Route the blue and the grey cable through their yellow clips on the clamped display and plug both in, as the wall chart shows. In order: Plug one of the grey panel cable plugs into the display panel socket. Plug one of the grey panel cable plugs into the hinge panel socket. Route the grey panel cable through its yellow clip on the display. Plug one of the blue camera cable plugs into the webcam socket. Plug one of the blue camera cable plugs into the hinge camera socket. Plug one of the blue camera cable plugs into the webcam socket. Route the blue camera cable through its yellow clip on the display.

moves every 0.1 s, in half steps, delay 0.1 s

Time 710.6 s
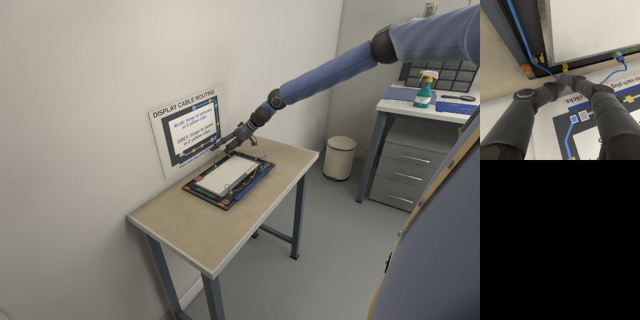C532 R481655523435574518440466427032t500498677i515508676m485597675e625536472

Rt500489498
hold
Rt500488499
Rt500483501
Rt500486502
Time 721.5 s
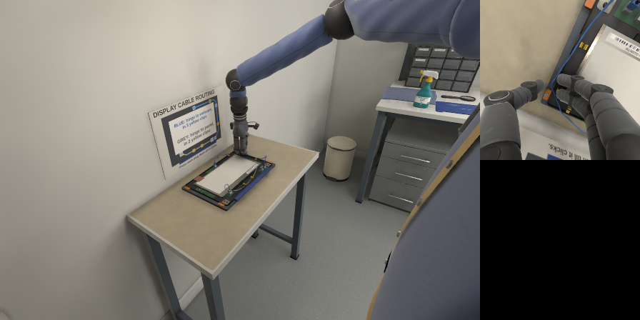C532 R499656517503600510473510404022t500460677i515504673m485504674e583515470

Rt500518500
Rt500513500
hold
hold
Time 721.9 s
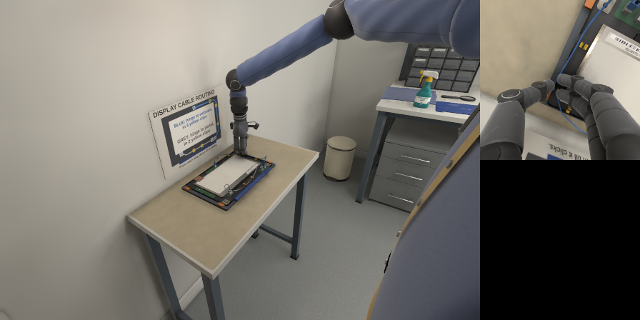C532 R499656517503600510473510404002t500480677i515504673m485504674e583515470

hold
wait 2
R496496499500506500500
R492494499500512500500
R490494498502514501500
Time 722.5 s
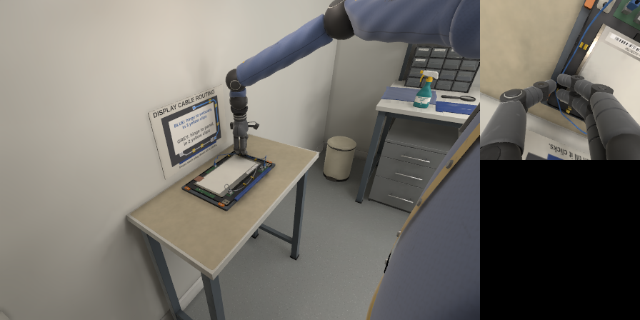C532 R499656517503600509470510405000t500482677i515504673m485504674e582515470

R490494498503514499500
R492496499501516498500
R489496500500516500500
R490496498500516500500
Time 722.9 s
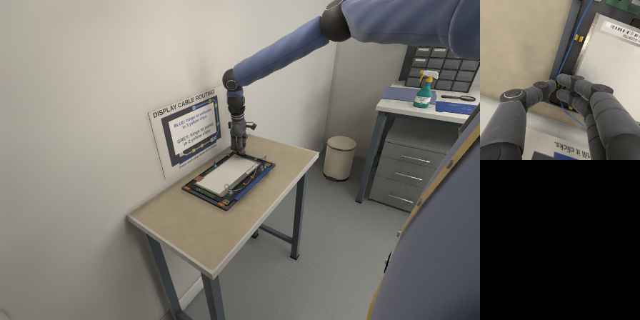C532 R497655518504599510461511408000t500482677i515504673m485504674e580516469

R492494499500516500500
R490496498500516500500
R492496499500514500500e478512491
R494496498e477506493
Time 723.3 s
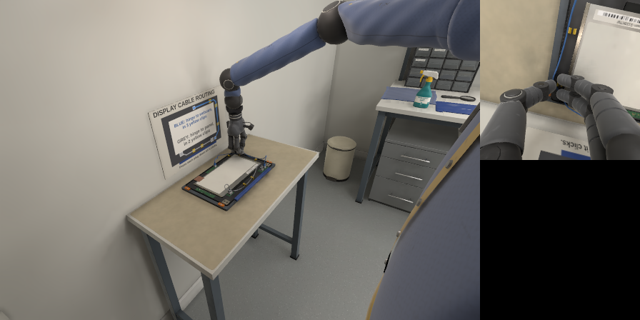C532 R495655518505599509451510413000t500482677i515504673m485504674e577518468

hold
hold
hold
hold
R501490496
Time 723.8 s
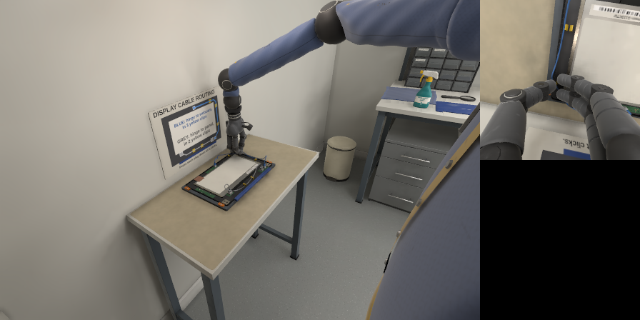C532 R494655518506599508448510415000t500482677i515504673m485504674e576517468

R500482496
R500478496
R498476493500496500500
R497476490500490500500
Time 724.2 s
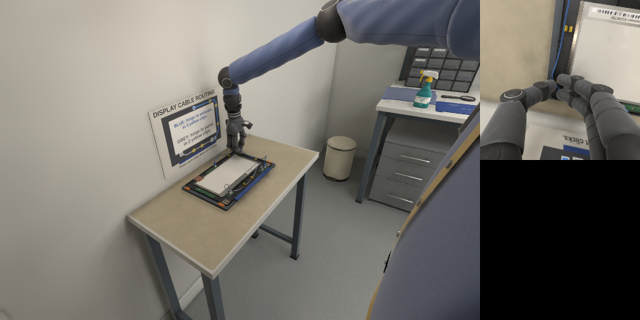C532 R494653518505599509448510415000t500482677i515504673m485504674e576516468

R497474486500484500500
R497476480500480500500
R497476480500478500500
R497484486500486500500
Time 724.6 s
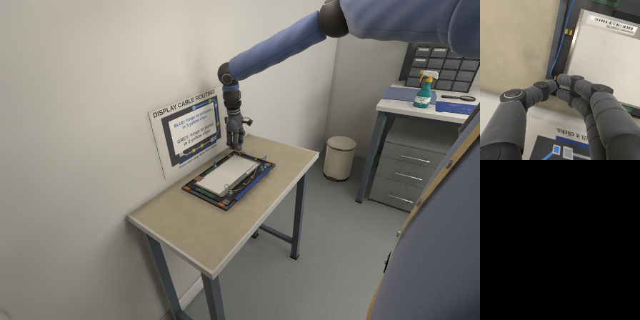C532 R493649516504599509458510410000t500482677i515504673m485504674e578512469

R498490493
hold
hold
hold
Rt500482500
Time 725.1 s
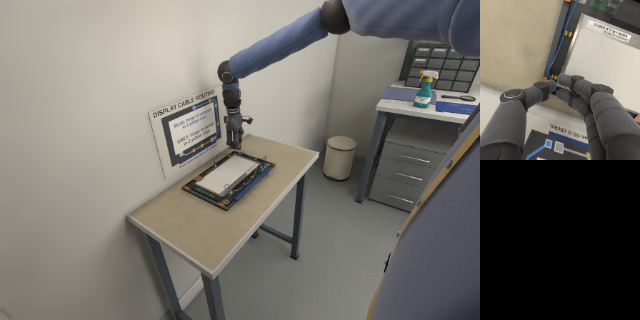C532 R493647514504600509463510408000t500482677i515504673m485504674e579511469

hold
Rt500481500
Rt500482499
hold
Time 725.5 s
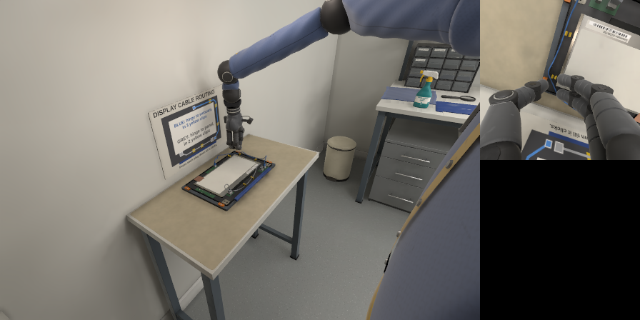C532 R493647514504600509463510408017t500465677i515504673m485504674e579511469

hold
Rt500497500
hold
hold
R522492481500508500500
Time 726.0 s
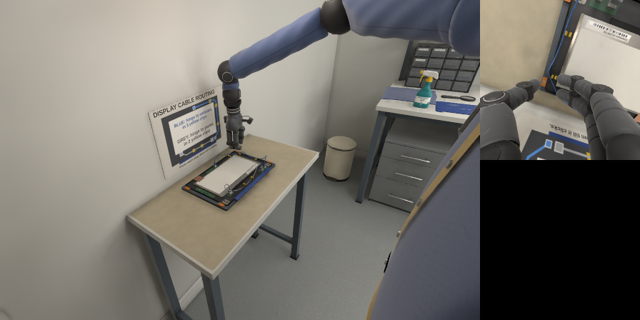C532 R493647514504600509463510408030t500452676i515504673m485504674e579511469

R543488465500518500500
R557486458500524500500
R555488457500524500500e550496511
R555488459500524500500
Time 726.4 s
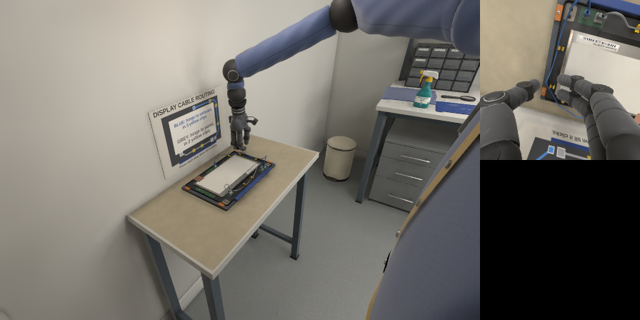C532 R500645509504599509454510412030t500452677i515504673m485504674e588510471

R547488460498522499500
R531492476499514497500
hold
hold
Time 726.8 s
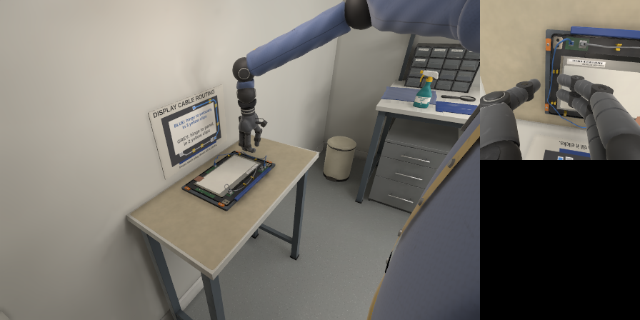C532 R510644502506599509441511420030t500452677i515504673m485504674e598508473

hold
R500496496
hold
R503496497499502502500
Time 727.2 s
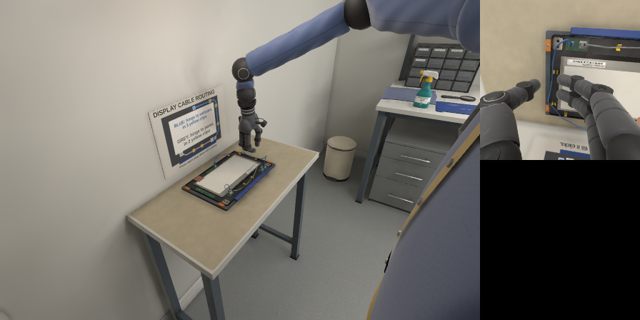C532 R510644502507599508441511420030t500452677i515504673m485504674e598508473

R514504508499508502500
R527512519497512503500
R533516526497514503500
R534516524497512503500
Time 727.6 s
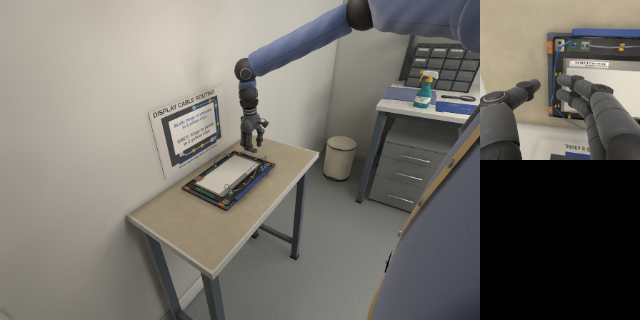C532 R512645504506600507437509423030t500452677i515504673m485504674e600510473

R519508512499508502500
R507500503
hold
R499496497500500500500
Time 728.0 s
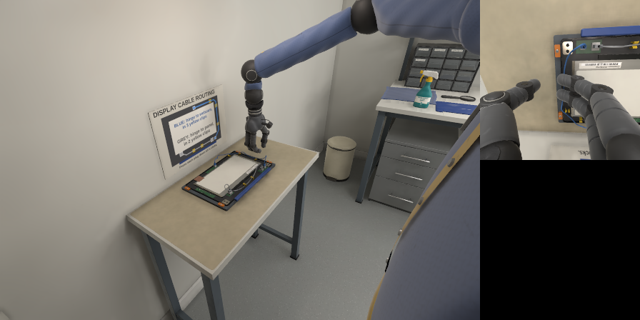C532 R517648507505600505433507426030t500452677i515504673m485504674e604512474

hold
hold
Rt500512500i500502502m500514505
Rt500521500m500515503
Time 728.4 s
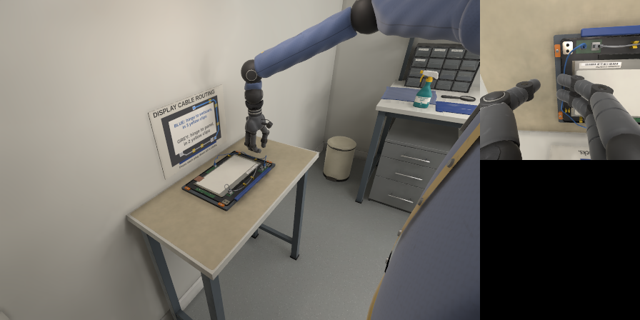C532 R517648507505600505433507426029t500454677i515504674m485506674e604512474

R501496496t500520500m500522507
Rt500513500m500522506
Rm500522505
Rm500523503
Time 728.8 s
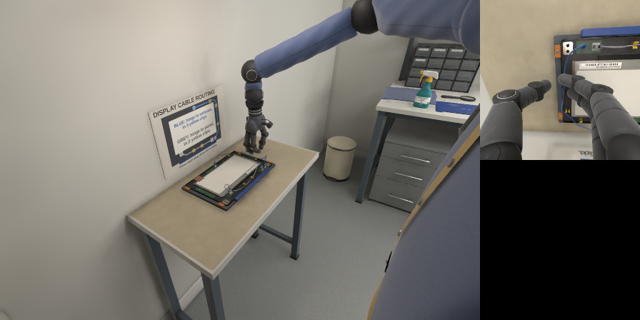C532 R517648507505600505433507426022t500473677i515506675m485529682e604512474

Rm500523501
Rm500524500
Rm500524498
Rm500524497
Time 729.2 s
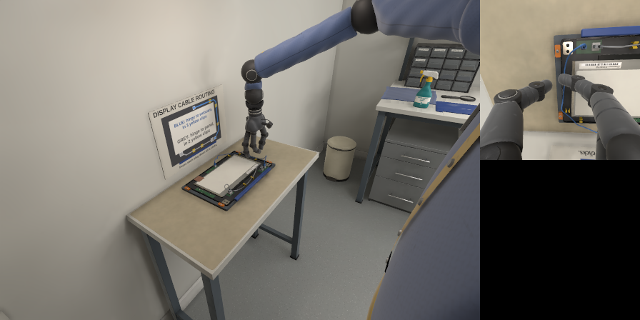C532 R517648507505600505433507426035t500474677i515506675m485556683e604512474

Rm500519497
Rm500514498
R501496496500502500500m500511498
R502496494503512503500m500509499
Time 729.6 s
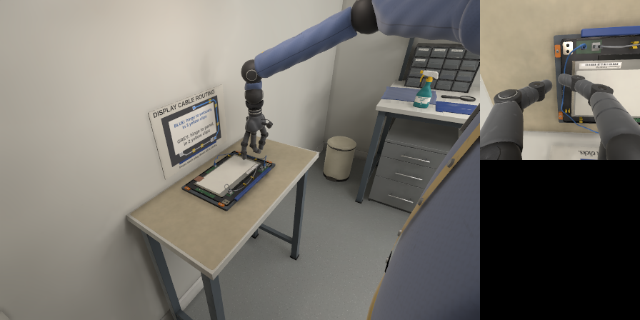C532 R517648507505600505433507427046t500474677i515506675m485579680e604512474

R504496491507524509500m500509498e526504504
R507496488508530512500m500507498
R507494488508532512500
R507496488508532512500
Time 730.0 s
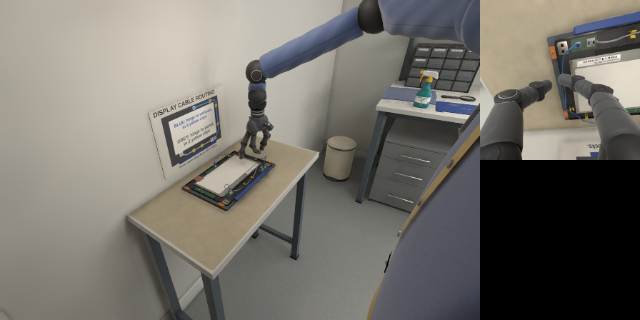C532 R518648506500600509421506439051t500474677i515506675m485589678e609512474

R505496487508530514500m500501500
R504498489508530514500
R504496489508530512500
R507496488508532512500
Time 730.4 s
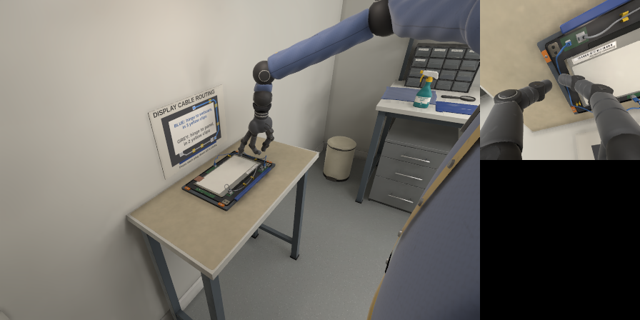C532 R518648505494599516409501459052t500474677i515506675m485591678e618514474

R505496487510532513500e526510499
R505498487510530513500e520506499
R505496487508530512500e520510499
R504496489508530512500
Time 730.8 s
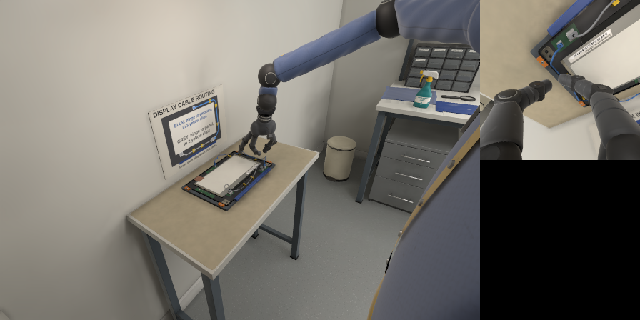C532 R520648503490596524402495480052t500474677i515506675m485591678e623516474

R504496489508528512500
R504498491506518507500
hold
hold
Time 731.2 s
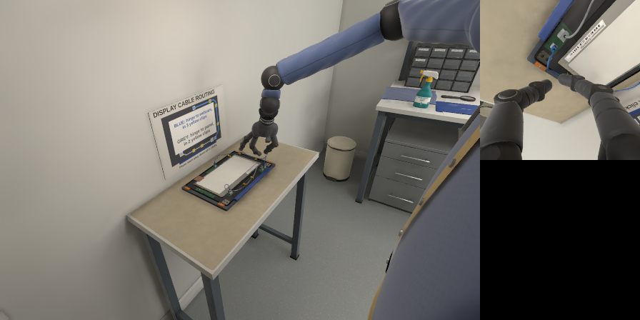C532 R520647502489594531401489497052t500474677i515506675m485591678e626518474

R501496498500500500500
R501496498
hold
R499498497
R500506496
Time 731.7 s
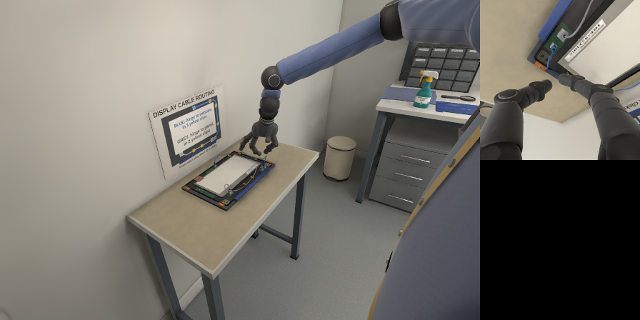C532 R520647502489595531401489497052t500474677i515506675m485591678e627518474

R500512494
R501516492
R503514493
R505512493
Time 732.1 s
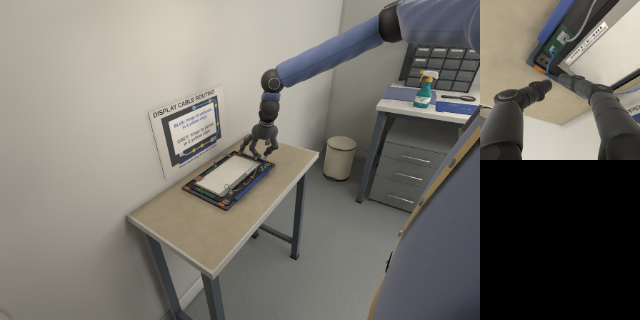C532 R520650501489595531401489497052t500474677i515506675m485591678e626519474

R505508491
R505508491
R505508491
hold
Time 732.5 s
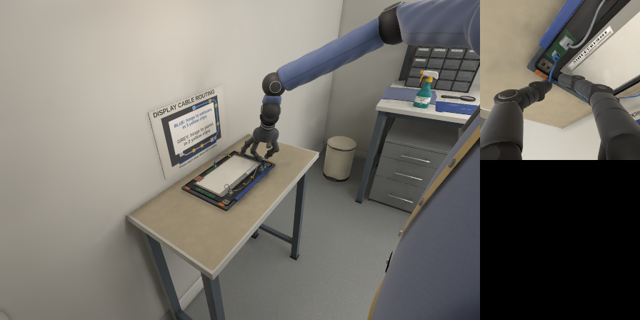C532 R521653500489595531401490497052t500474677i515506675m485591678e626521474

hold
hold
Rt500516499
hold
hold
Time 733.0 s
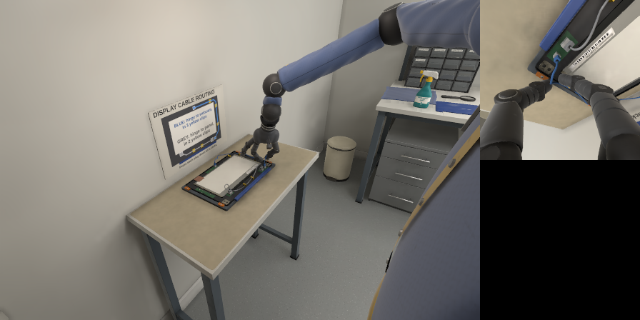C532 R522654500489595531401489497050t500476677i515506675m485591678e627521474

hold
hold
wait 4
R501490496
R501484496
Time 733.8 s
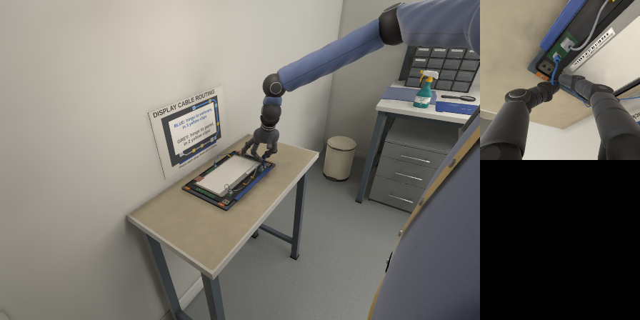C532 R522654500489595531401489497037t500489676i515507676m485591678e627521474

R498484495e497492501
R492490493
R487494490
R485496490
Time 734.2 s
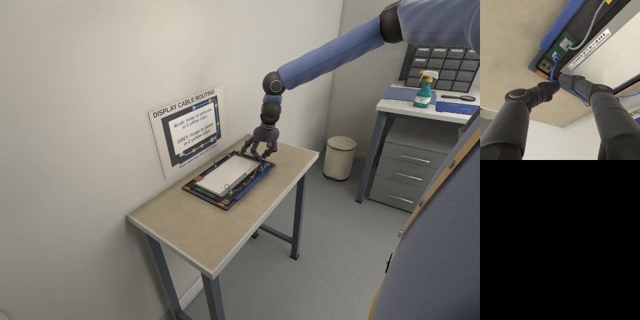C532 R521652499489594531401489497037t500489676i515507676m485591678e626520474

hold
hold
hold
R501500498
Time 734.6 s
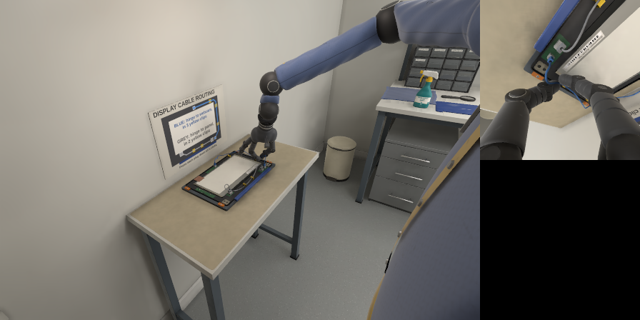C532 R519652498489595531401489497037t500489676i515507676m485591678e624520474

R502502501
R501504503
R501504503
R500506500
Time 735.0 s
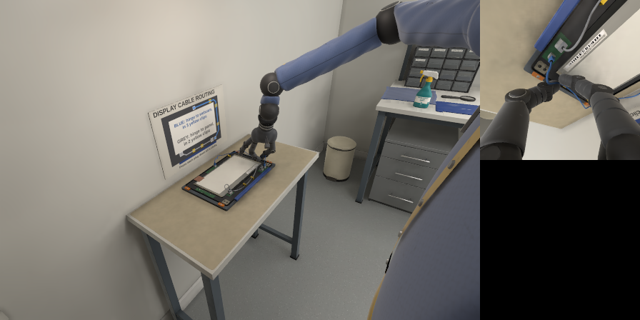C532 R519653499489595531401490497037t500489676i515507676m485591678e624520474

R501504498
R501504498
R499504497
R500502496
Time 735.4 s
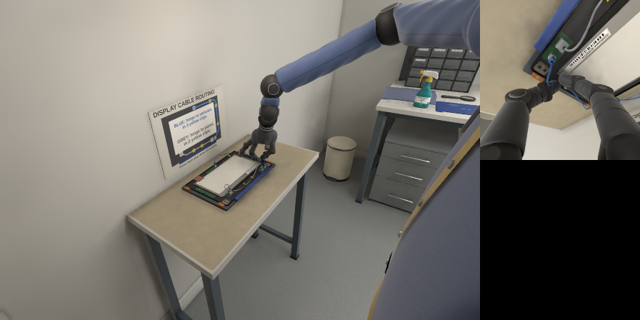C532 R520655499489595531401489497037t500489676i515507676m485591678e624522474

hold
hold
hold
Rt500483501
hold
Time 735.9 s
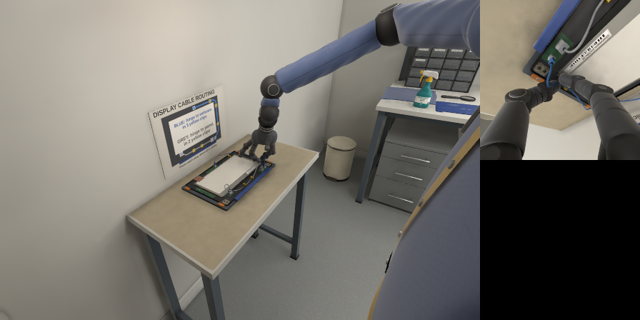C532 R520655499489595531401489497038t500489676i515507676m485591678e624522474

Rt500485500
hold
hold
hold
hold
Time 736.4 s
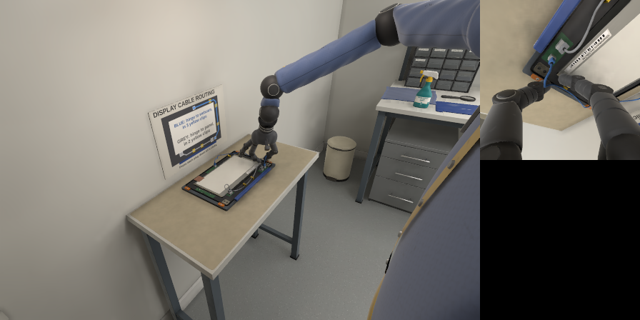C532 R520655499489595531401489497054t500472676i515506676m485591678e624522474

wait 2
R504498501
R507498505
R509498505
R507498503
hold
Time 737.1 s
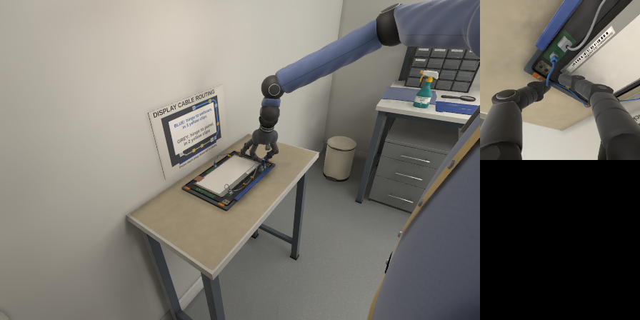C532 R521655500489595531401489497054t500472676i515506676m485591678e625522474

R503496499
hold
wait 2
Rt500517500
hold
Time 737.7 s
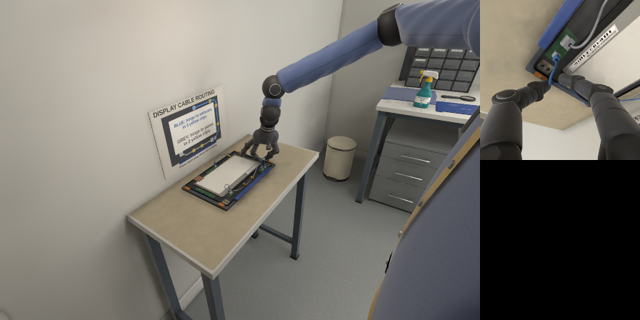C532 R521655501489595531401489497054t500472676i515506676m485591678e626522474

Rt500516499
hold
hold
hold
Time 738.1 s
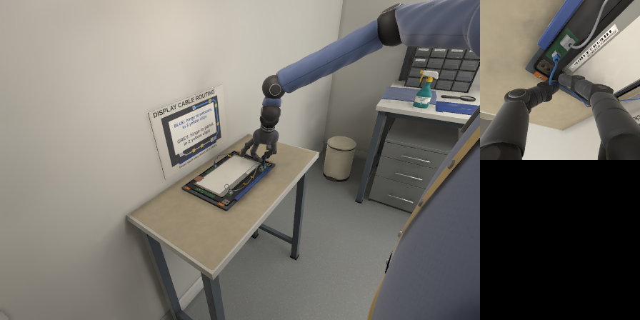C532 R521655501489595531401489497037t500489676i515506676m485591678e626522474

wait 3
R499490497
R496484499
R494484500497498501500
R490490503495496502500
R490494505492494503500
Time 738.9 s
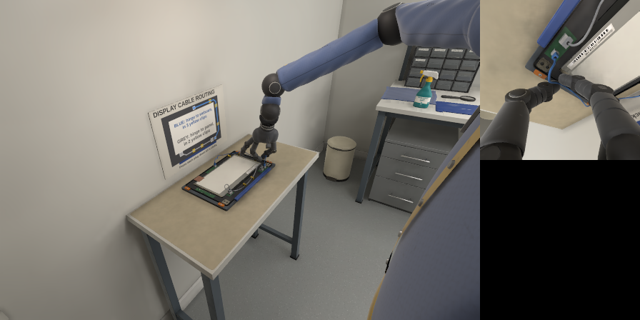C532 R521654501489595530401489496037t500489676i515506676m485591678e626521474

R489496506492492505500e504498500
R489498506492492505500
R487496506492492505500
R490496503
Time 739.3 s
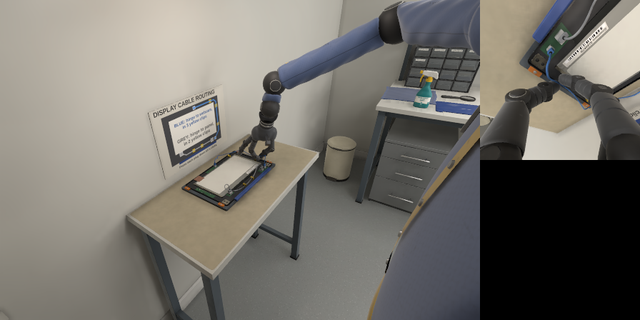C532 R518654502484596524401486492037t500489676i515506676m485591678e627520474

hold
hold
hold
hold
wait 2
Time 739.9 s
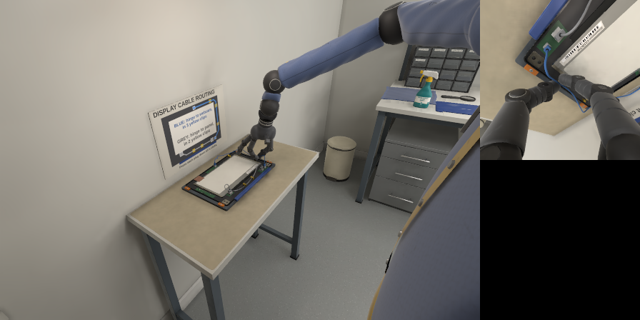C532 R517654503483596521402484490037t500489676i515506676m485591678e627521474

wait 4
Rm500498499
Rm500483505
Rm500476507
Rm500476506
Rm500476504
Rm500476502
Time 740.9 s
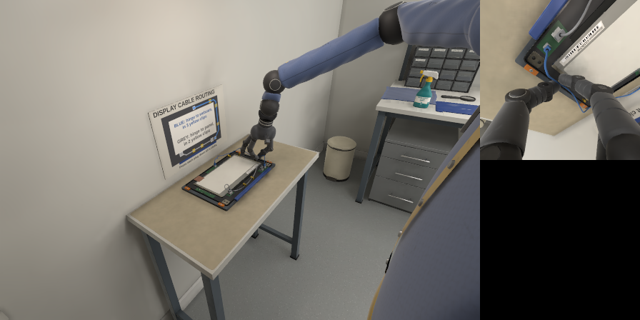C532 R517654503483596521402484490025t500489676i515506676m485567684e627521474

Rm500476501
Rm500476499
Rm500479498
Rm500484497
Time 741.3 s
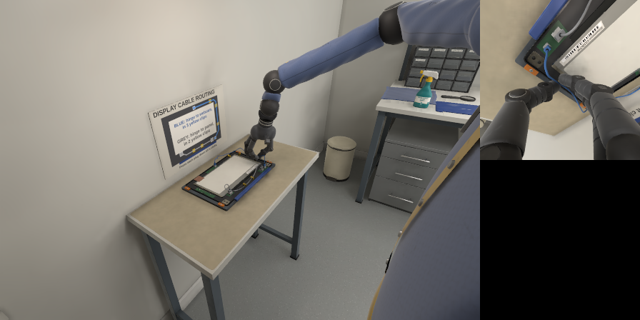C532 R517654503483596521402484490011t500489676i515506676m485539685e627521474

Rm500489497
Rm500492497
Rm500493496
Rm500494496
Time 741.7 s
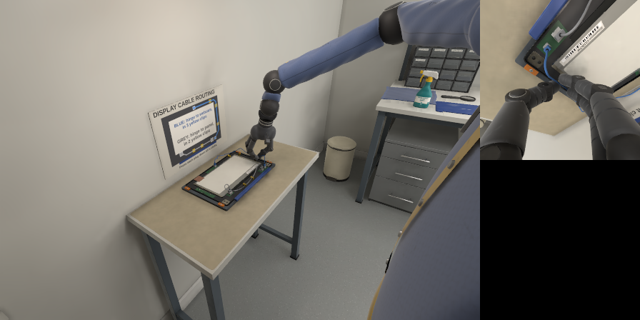C532 R517654503483596521402484490004t500489676i515506676m485524682e627521474

hold
Rm500498499
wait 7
R501498498494498493500
R498500499488498487500
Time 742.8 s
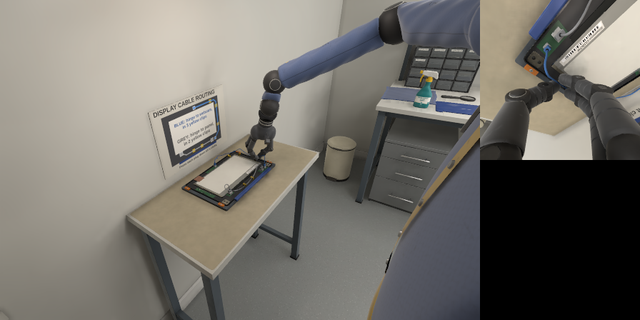C532 R517654503483596521402484490001t500489676i515506676m485519678e627521474

R496502500485500483500
R496502500485500483500
R497500501485500483500
R498500499485500483500
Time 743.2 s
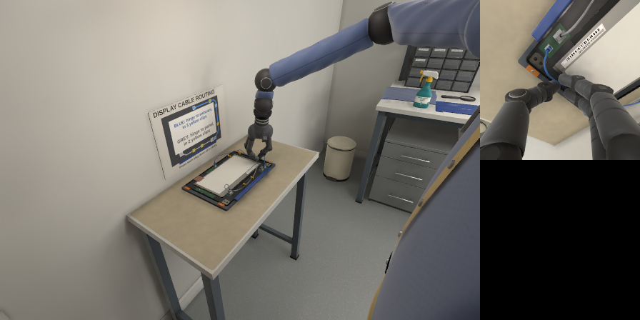C532 R517655503492599511401493491001t500489676i515506676m485519678e618521474

R498500499486500482500
R497502501486500482500
R496502500488500482500
R497502501487500484500
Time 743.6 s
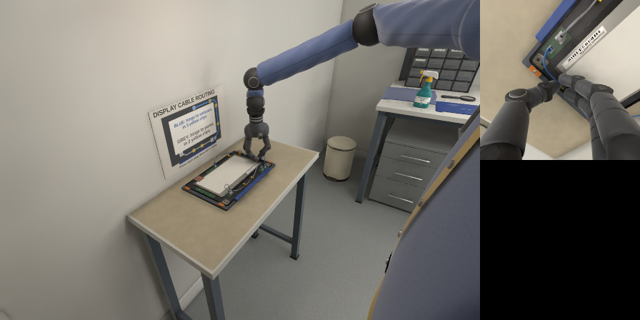C532 R517656504504600500401504491001t500489676i515506676m485519678e605521474

R498498499492500488500
hold
hold
hold
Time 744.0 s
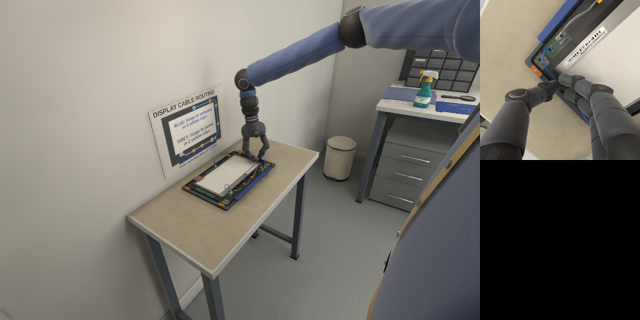C532 R516656504512599494401511490001t500489676i515506676m485519678e596522473

R501498498499500497500
R499498497496500494500
hold
R499498497
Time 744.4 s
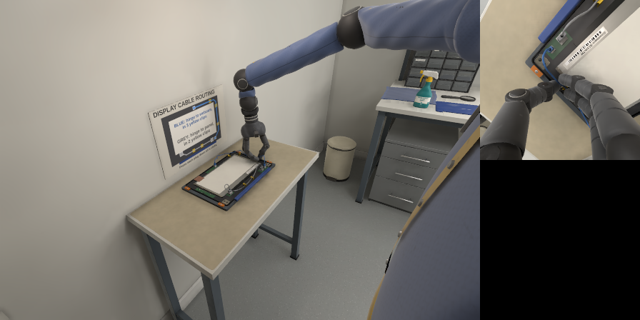C532 R516656504514599492401513490001t500489676i515506676m485518678e594522472

hold
hold
R501498498497500497500
R498498499496500494500
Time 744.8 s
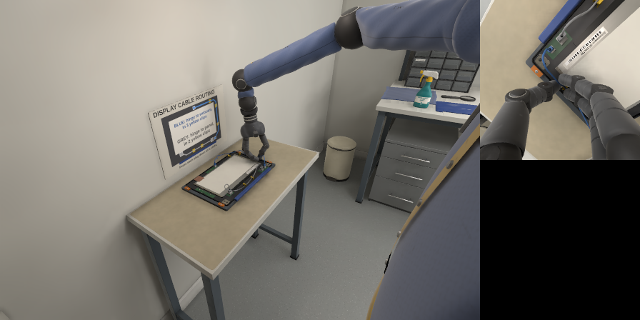C532 R517656504514599492401514490001t500489676i515506676m485518678e592523472

hold
hold
Rm500501500
hold
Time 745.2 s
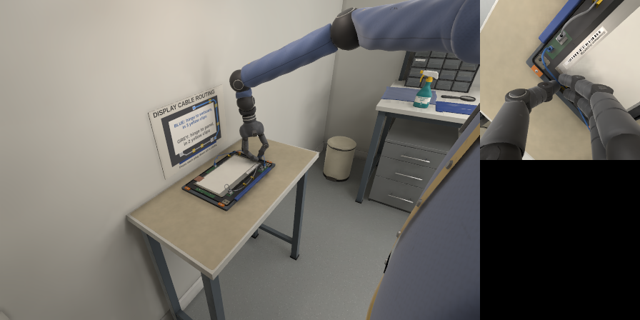C532 R516656504517598490402516490000t500489676i515506676m485517678e590523471

Rt500485501
Rt500482501
Rt500481501
Rt500480501
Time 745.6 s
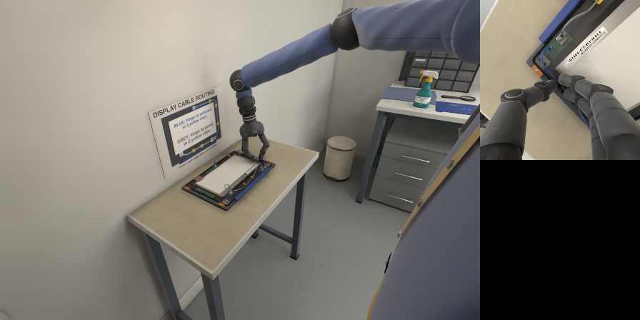C532 R516656504517598490402516490011t500479677i515506676m485518678e590523471

Rt500479500
Rt500479499
hold
hold
